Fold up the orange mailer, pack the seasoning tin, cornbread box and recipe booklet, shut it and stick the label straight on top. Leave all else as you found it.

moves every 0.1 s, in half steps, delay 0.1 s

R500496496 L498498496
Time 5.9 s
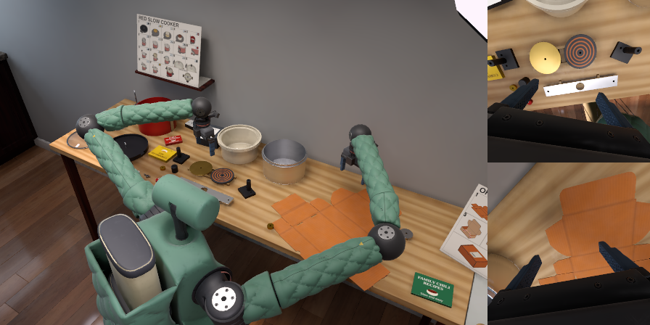C538 R611785592500600500559500419110e606748467 L448770628500600500559500419110e323735621

R500494496 L498492498
R500484498e498492512 L500482498e508484506
R498470498e498478512 L500470496e508470508
R498456496e498466512 L498460496e508460508
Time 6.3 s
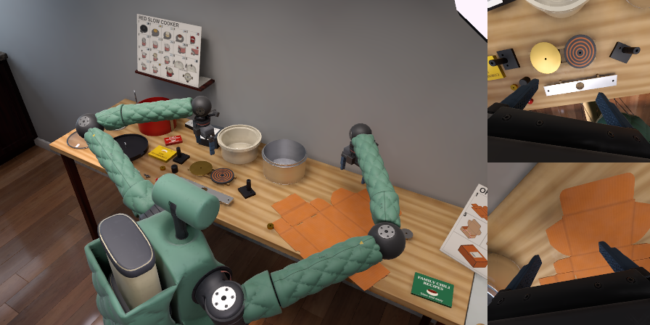C538 R611782592500600500559500419110e606745467 L448767628500600500559500419110e323731621

R500450496e498462512 L498450496e508454506
R500444498e496458514 L498442498e510450506
R498444498e496458514 L500444498e510450506
R498452496e498462514 L500452496e510456506
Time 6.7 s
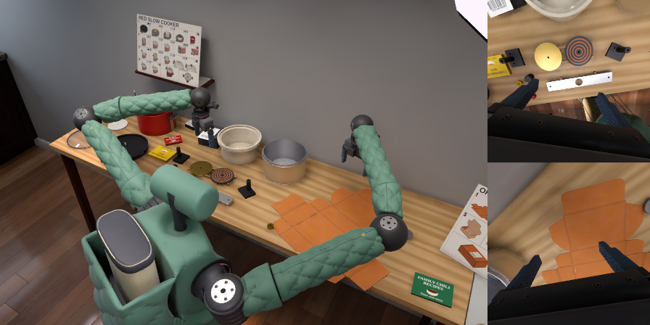C538 R611771592500600500559500419110e606735467 L447756628500600500559500419110e323721621

R500458496e498468512 L500458496e508460506
R500462498e498470512 L498462496e508462508
R500458498e498466514 L498458496e508458508
R500452496e498460512 L498452498e508452506
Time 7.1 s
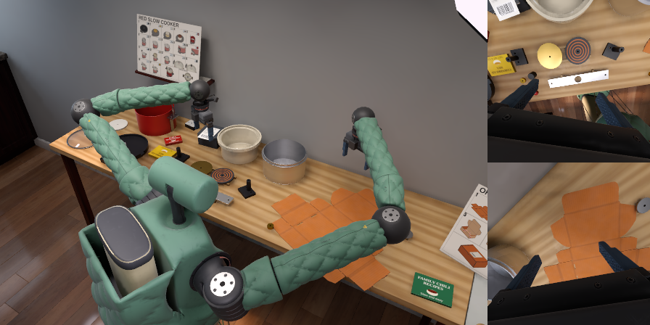C538 R611764592500600500559500419110e606729467 L447749628500600500559500419110e323715621

R500450496e498460512 L498450498e508452506
R498454496e498462514 L498454496e510454508
R498456496e498462514 L500456496e510456508
R500456498e498462514 L500456498e510456508
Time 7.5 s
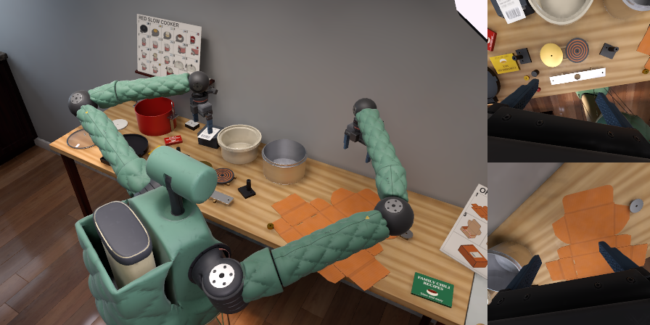C538 R611754592500600500559500419110e606719467 L447740628500600500559500419110e323706621

R500460498e498464514 L500460496e508458508
R498474496e500476512 L498474496e508470510
hold
hold
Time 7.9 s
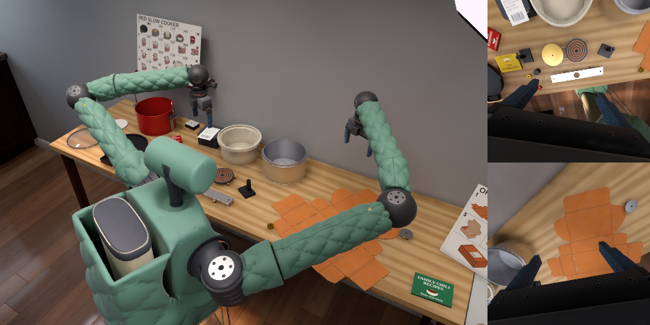C538 R611747592500600500559500419110e606711467 L447733628500600500559500419110e323697621

R500498498
hold
hold
B499500500
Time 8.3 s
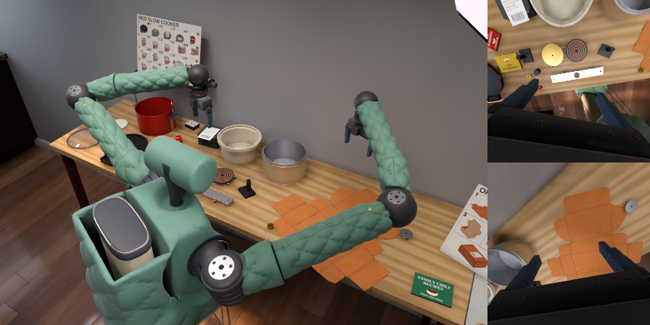C538 R611747592500600500559500419110e606711467 L448733628500600500559500419110e323697621

B490500500
B476501500
B464501500
B461501500
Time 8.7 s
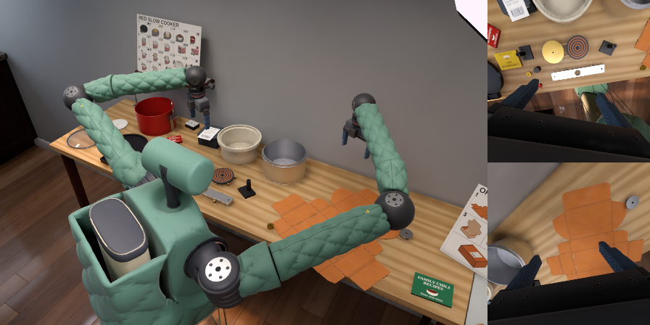C538 R606748589499600499559500419110e602711464 L443734625499600499559500419110e318698618

B468501500
B482500500
hold
L518506510
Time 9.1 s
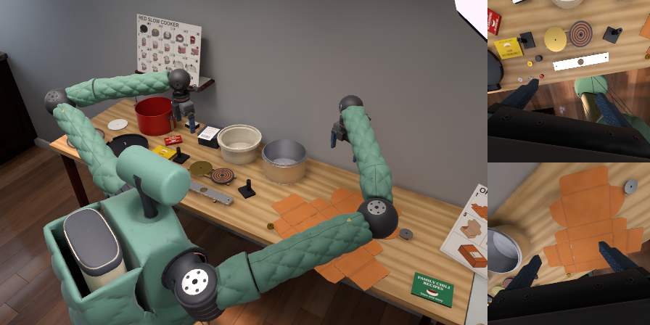C538 R594745581501600500559500419110e592711457 L431732617501600500559500419110e309697611

hold
hold
hold
hold
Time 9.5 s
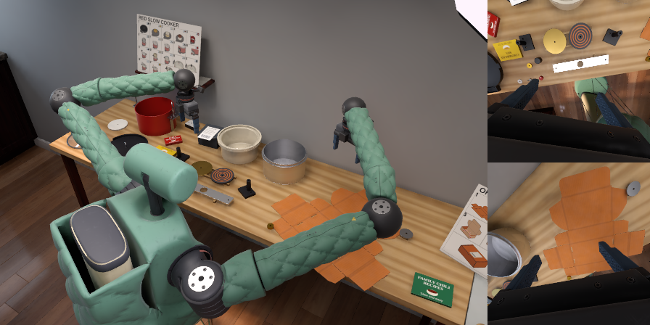C538 R597748582500600500559500419110e592711456 L433733619500600500559500419110e308697611

hold
hold
hold
hold
